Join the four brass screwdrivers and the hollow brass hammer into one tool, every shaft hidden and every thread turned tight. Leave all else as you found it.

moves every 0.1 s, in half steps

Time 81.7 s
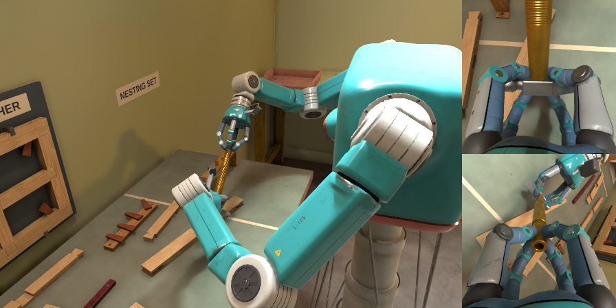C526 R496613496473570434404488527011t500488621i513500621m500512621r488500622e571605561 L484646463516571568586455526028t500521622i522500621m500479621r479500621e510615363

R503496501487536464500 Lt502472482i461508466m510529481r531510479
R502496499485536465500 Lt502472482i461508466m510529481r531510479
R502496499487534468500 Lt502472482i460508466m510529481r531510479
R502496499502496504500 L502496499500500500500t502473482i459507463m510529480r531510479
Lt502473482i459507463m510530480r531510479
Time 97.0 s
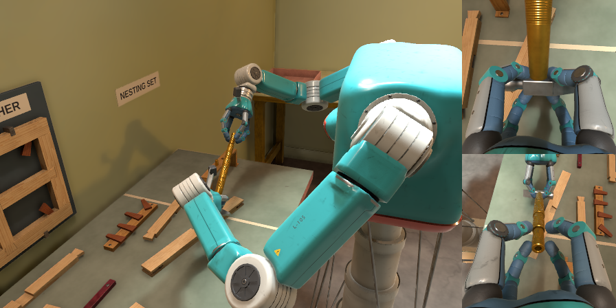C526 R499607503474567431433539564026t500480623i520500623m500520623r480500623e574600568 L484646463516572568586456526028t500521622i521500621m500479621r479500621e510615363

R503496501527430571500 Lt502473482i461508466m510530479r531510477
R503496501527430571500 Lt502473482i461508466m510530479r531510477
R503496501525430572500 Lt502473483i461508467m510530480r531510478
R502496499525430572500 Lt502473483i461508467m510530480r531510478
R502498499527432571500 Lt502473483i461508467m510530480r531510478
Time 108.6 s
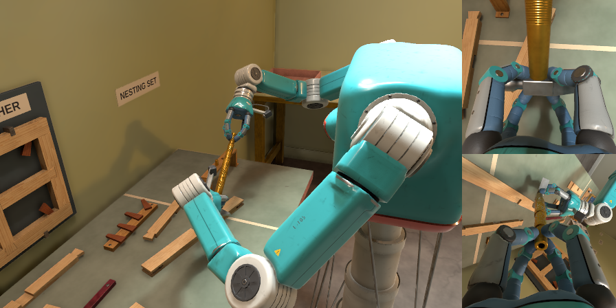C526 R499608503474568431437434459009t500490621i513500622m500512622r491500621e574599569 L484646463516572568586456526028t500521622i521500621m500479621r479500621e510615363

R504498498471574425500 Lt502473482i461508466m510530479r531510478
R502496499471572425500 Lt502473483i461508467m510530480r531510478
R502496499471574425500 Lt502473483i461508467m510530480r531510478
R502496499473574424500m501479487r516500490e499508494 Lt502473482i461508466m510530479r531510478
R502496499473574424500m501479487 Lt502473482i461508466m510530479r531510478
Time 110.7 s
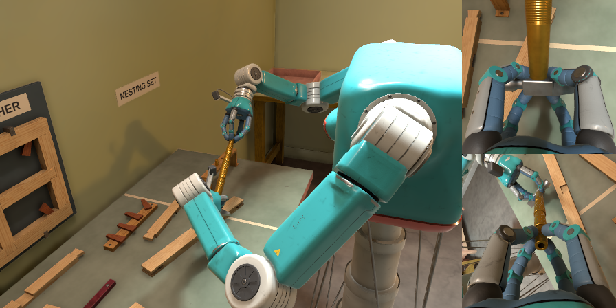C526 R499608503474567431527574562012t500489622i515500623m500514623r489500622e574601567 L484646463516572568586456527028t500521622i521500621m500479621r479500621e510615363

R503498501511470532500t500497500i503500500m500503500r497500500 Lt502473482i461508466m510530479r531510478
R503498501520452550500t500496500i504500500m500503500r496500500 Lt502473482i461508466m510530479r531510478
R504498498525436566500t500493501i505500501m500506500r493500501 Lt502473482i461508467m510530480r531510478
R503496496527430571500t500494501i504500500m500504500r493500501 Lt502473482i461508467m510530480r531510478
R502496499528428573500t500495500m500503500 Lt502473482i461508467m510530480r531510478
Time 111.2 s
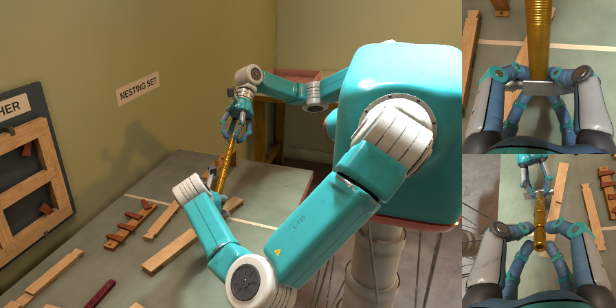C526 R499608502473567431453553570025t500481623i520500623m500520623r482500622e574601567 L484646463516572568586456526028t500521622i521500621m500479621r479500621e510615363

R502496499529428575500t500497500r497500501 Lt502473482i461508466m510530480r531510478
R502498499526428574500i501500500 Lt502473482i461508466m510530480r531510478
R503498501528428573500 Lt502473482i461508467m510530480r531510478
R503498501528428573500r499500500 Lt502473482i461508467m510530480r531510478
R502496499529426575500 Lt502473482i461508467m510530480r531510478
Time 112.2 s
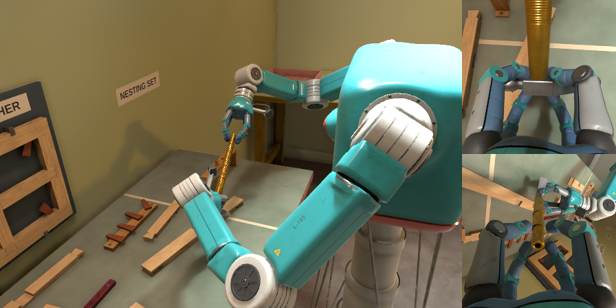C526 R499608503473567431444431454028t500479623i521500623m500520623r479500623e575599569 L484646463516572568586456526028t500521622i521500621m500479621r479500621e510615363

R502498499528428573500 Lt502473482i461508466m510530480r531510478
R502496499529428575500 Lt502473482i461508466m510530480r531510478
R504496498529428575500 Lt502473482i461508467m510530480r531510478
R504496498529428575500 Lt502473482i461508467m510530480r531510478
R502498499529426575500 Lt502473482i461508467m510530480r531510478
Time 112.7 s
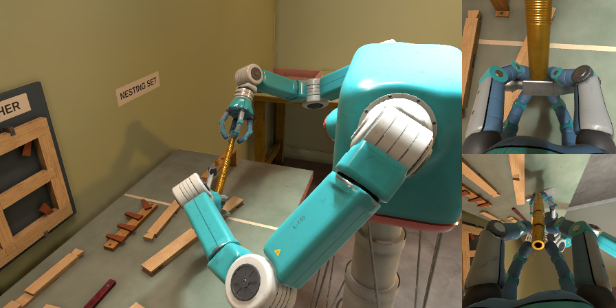C526 R499608503473567431538442428028t500479623i521500623m500520623r479500623e575599569 L484646463516572568586456526028t500521622i521500621m500479621r479500621e510615363

R502498499528428573500 Lt502473482i461508466m510530480r531510478
R502496499526428574500 Lt502473482i461508466m510530480r531510478
R504496500526428574500 Lt502473482i461508467m510530480r531510478
R503498501528428573500 Lt502473482i461508467m510530480r531510478
R502498499529428575500 Lt502473482i461508467m510530480r531510478
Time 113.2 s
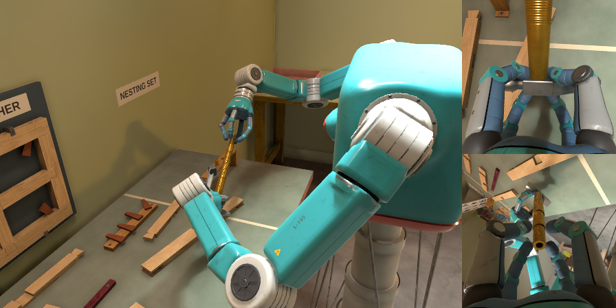C526 R499608503474567431595507470028t500479623i521500623m500520623r479500623e575598569 L484646463516572568586456526028t500521622i521500621m500479621r479500621e510615363

R502496499529428575500 Lt502473482i461508466m510530480r531510478
R502496499527430571500 Lt502473482i461508466m510530480r531510478
R502496499517454545500 Lt502473482i461508467m510530480r531510478
R504498498506484517500 Lt502473482i461508467m510530480r531510478
Lt502473482i461508467m510530480r531510478
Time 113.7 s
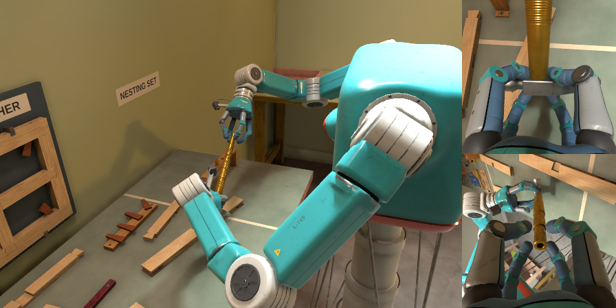C526 R499608502474567431587547513028t500479623i521500623m500520623r479500623e574598570 L484646463516572568586456526028t500521622i521500621m500479621r479500621e510615363

Lt502473482i461508466m510530480r531510478
Rt500503500i498500500m500497500r503500500 Lt502473482i461508466m510530480r531510478
R501496502499502498500t500511500i489500500m500489500r511500500 Lt502473482i461508467m510530480r531510478
R502496504498504496500t500505498i493500497m500493497r508500497 Lt502473482i461508467m510530480r531510478
R501496502496510491500t500501500i499500500m500498500r502500500 Lt502473482i461508466m510530480r531510478
R502496499493518481500t500504500i496500500m500496500r504500500 Lt502472482i461508466m510530480r531510478
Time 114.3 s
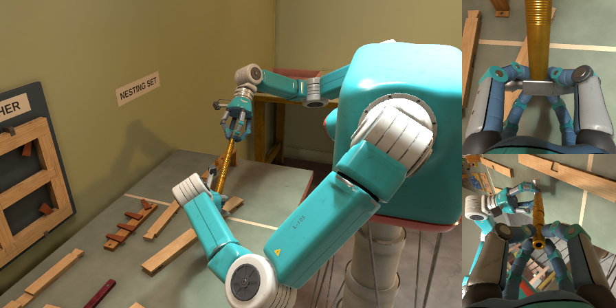C526 R499608503473567431589544509015t500485622i514500621m500514622r486500622e575598570 L484646463516572568586456526028t500521622i521500621m500479621r479500621e510615363

R502498499486538460500t500502501i499500501m500503501r502500501 Lt502472482i461508467m510530480r531510478
R503498496478560440500t500504501i497500501r504500501 Lt502473482i461508467m510530480r531510478
R503498496473572429500t500503498i495500498m500493497r506500497 Lt502473482i461508467m510530480r531510478
R504498498471572425500t500513492i481500488m500478488r520500487 Lt502473482i461508466m510530480r531510478
R502498499471572425500t500520485i470500477m500469478r530500476 Lt502473482i461508466m510530480r531510478
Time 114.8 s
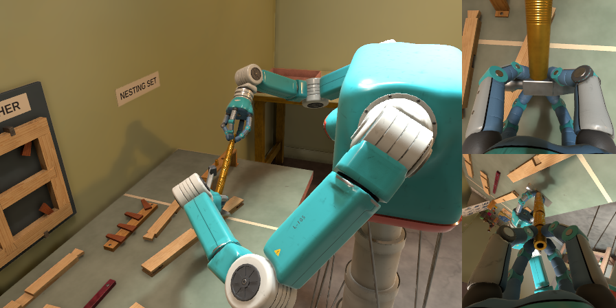C526 R499608503474567431589489455010t500489622i513500623m500512622r489500623e575598570 L484646463516572568586456526028t500521622i521500621m500479621r479500621e510615363

R502498499473574424500t500516490i475500483m500476485r523500484 Lt502472482i461508466m510530480r531510478
R502496499473574424500i476500484 Lt502472482i461508466m510530480r531510478
R502496499471574425500m500476485 Lt502472482i461508467m510530480r531510478
R502496499471574425500 Lt502473482i461508467m510530480r531510478
R502496499471574425500 Lt502473482i461508467m510530480r531510478
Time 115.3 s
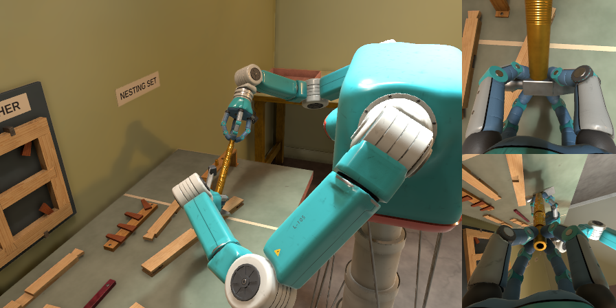C526 R499608503473567431512431428008t500490622i512500622m500512622r490500622e575599569 L484646463516572568586456526028t500521622i521500621m500479621r479500621e510615363

R502496499472572427500 Lt502473482i461508467m510530480r531510478
R504498498473572424500 Lt502473482i461508467m510530480r531510478
R504498500473574424500 Lt502473482i461508467m510530480r531510478
R502496499472572427500 Lt502473482i461508467m510530480r531510478
R502496499476558441500 Lt502473482i461508467m510530480r531510478
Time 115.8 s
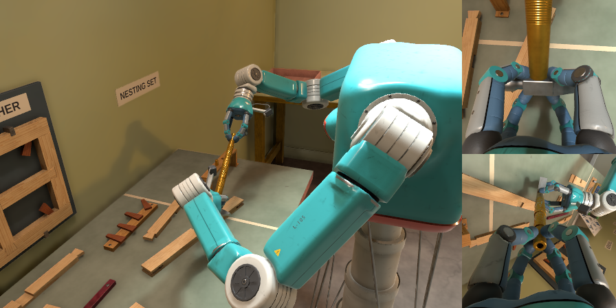C526 R499608503473567431425440471008t500490622i512500622m500512622r490500622e575599569 L484646463516572568586456526028t500521622i521500621m500479621r479500621e510615363

R502496499483544455500 Lt502473482i461508467m510530480r531510478
R502496499487536464500 Lt502473482i461508467m510530480r531510478
R502496499488534466500 Lt502473482i461508467m510530480r531510478
R502496499488534466500i476499484m501476484r522499485 Lt502473482i461508467m510530480r531510478
R502496499486534467500 Lt502473482i461508467m510530480r531510478
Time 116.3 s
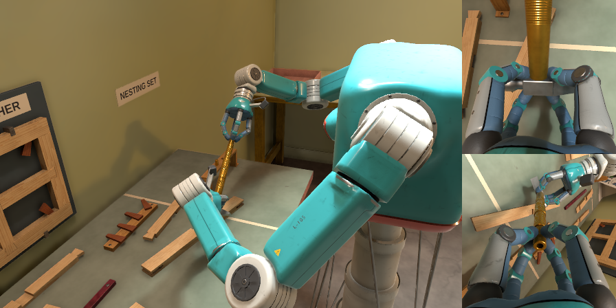C526 R499608503473568431405472509008t500490622i512500622m500512622r490500622e574599569 L484646463516572568586456526028t500521622i521500621m500479621r479500621e510615363

R504496498486534467500 Lt502472482i461508467m510530480r531510478
R504496500485534465500i476499483m501476483r522499485 Lt502473482i461508467m510530480r531510478
R503496501487534464500i476499483m501476483r522499485 Lt502473482i461508467m510530480r531510478
R502498499487534464500i476498483m501476483r522498485 Lt502473482i461508467m510530480r531510478
R502498499488534466500i476498484m501476483r522498485 Lt502472482i461508467m510530480r531510478
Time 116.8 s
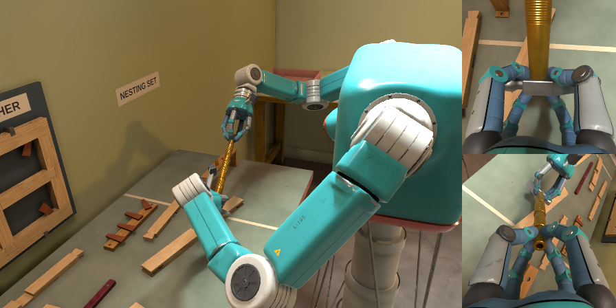C526 R499608503474567431408503538008t500490622i512500622m500512622r490500622e574600568 L484646463516572568586456526028t500521622i521500621m500479621r479500621e510615363

R503496501486534467500t500517488i473498481m501473480r525498482 Lt502473482i461508467m510530480r531510478
R503496501486534467500t500520487i471498478m501470477r528498479 Lt502473482i461508467m510530480r531510478
R502496499487534464500t500522484i468498474m501468473r530498475 Lt502472482i461508467m510530480r531510478
R502496499487534464500i468498474m501468473r530498475 Lt502472482i461508466m510530479r531510478
R502496499488534466500t500521485i468498474m501467472r529498476 Lt502473482i460508466m510530480r531510478
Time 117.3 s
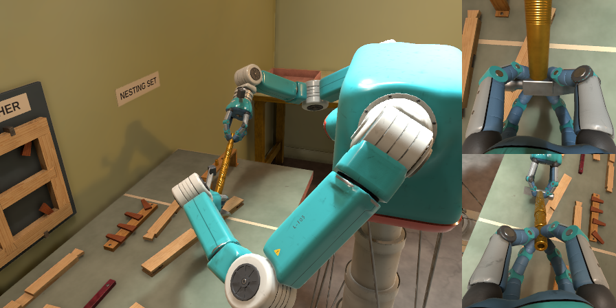C526 R499608503474567431434540564008t500491621i512500622m500512622r491500621e574600568 L484646463516572568586455526028t500521622i521500621m500479621r479500621e510615363

R503498501490526474500t500520486i468498474m501466472r529498477 Lt502473482i461508466m510530480r531510478
R503496501494518483500t500519486i468498474m501466471r529498477 Lt502472482i461508466m510530479r531510478
R502496499503492507500i468498474m501466472r529498477 L502496499501500502500t502472482i461508466m510530479r531510478
Ri468498473m501466471r530498476 Lt502473482i461508466m510530479r531510478
Ri468498473m501466471r530498476 Lt502473482i461508467m510530480r531510478
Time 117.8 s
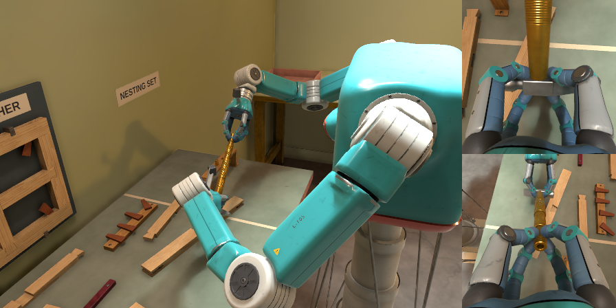C526 R499608503474568431441546567008t500491621i512500622m500512622r490500622e574600568 L484646463516572567586456527028t500521622i521500621m500479621r479500621e510615363

Ri468498473m501466471r530498476 Lt502473482i461508467m510530480r531510478
Ri468498474m501466472r530498476 Lt502473482i461508467m510530480r531510478
Rt500511494i482499489m501480488r517499490 Lt502473482i461508466m510530479r531510478
R502496499501500502500t500501500i499500500m500499500r501500500 Lt502473482i461508466m510530479r531510478
R503496501502498504500t500499500i501500500m500501500r499500500 Lt502473482i461508466m510530479r531510478
R505494502502496504500t500498499i502500499m500502499r498500499 Lt502473482i461508467m510530480r531510478
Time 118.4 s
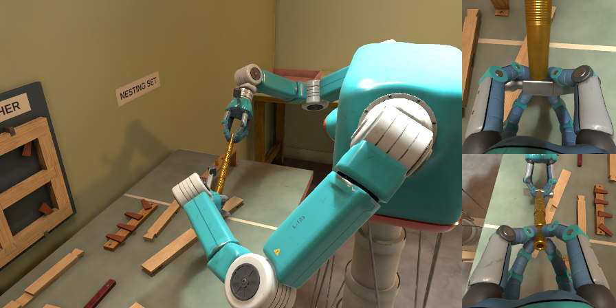C526 R499608503474568431440544567012t500489622i513500622m500515623r488500623e574600568 L484646463516572567586456527028t500521622i521500621m500479621r479500621e510615363

R505488506503490510500t500497499i503500499m500503499r497500499 Lt502473482i461508467m510530480r531510478
R507480514508480521500t500493500i506500500m500506500r493500500 Lt502473482i461508467m510530480r531510478
R512472525512466534500t500493501i506500501m500506500r492500500 Lt502473482i461508467m510530480r531510478
R517462536518454547500t500494501m500504501r493500500 Lt502472482i461508466m510530479r531510478
R521462548520450550500t500497501i503500501r497500501 Lt502472482i461508466m510530479r531510478
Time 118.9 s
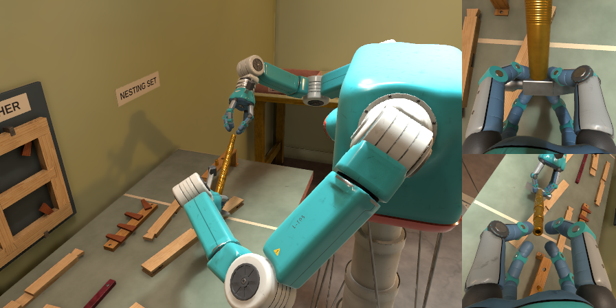C526 R502601510474568431414515548026t500481622i519500622m500521623r479500622e576597572 L484646463516573567586456527028t500521622i521500621m500479621r479500621e510615363

R521470554519456544500 Lt502472482i461508467m510530480r531510478
R512488554522458536500 Lt502472482i461508467m510530480r531510478
R502510550530454535500t500499500 Lt502472482i461508467m510530480r531510478
R488526544540446537500 Lt502472482i461508467m510530480r531510478
R474536534548434539500 Lt502472482i461508467m510530480r531510478
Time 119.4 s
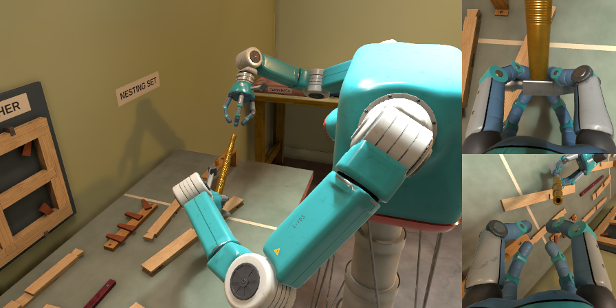C526 R502604524478577441403474502028t500479623i521500623m500521623r479500624e578592576 L484646463516573567586457527028t500521622i521500621m500479621r479500621e510615363

R469540528550424540500 Lt502472482i461508467m510530480r531510478
R468540526551420538500 Lt502472482i461508467m510530480r531510478
R468540526549416532500 Lt502472482i461508467m510530480r531510478
R468540526546412527500 Lt502472482i461508467m510530480r531510478
R468542526543410521500 Lt502472482i461508467m510530480r531510478
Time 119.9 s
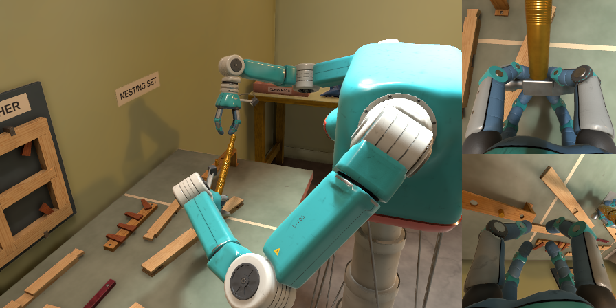C526 R492616532489594467446467423029t500479623i521500623m500521623r479500624e567585572 L484646463516573567586457527028t500521622i521500621m500479621r479500621e510615363

R467542529541408516500 Lt502472482i461508467m510530480r531510478
R469540528538408511500 Lt502472482i461508467m510530480r531510478
R470540525537408504500 Lt502472482i461508467m510530480r531510478
R473542522531418501500 Lt502472482i461508467m510530480r531510478
R479544517522438500500 Lt502472482i461508467m510530480r531510478
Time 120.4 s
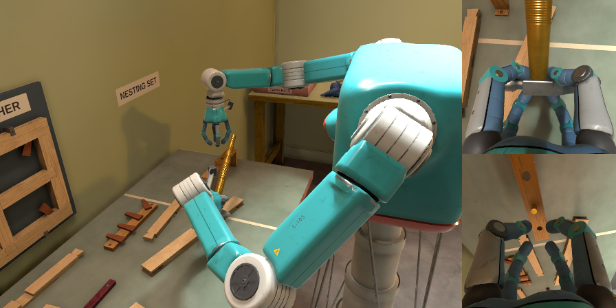C526 R484629540499600495523496403029t500479623i521500623m500521623r479500624e555579563 L484646463516573567586456527028t500521622i521500621m500479621r479500621e510615363

R490546511515460499500 Lt502472482i461508467m510530480r531510479
R497548504506482499500 Lt502472482i461508467m510530480r531510479
R502540499 Lt502472482i461508467m510530480r531510478
R504526498 Lt502472482i461508467m510530480r531510478
R503514501 Lt502472482i461508467m510530480r531510478
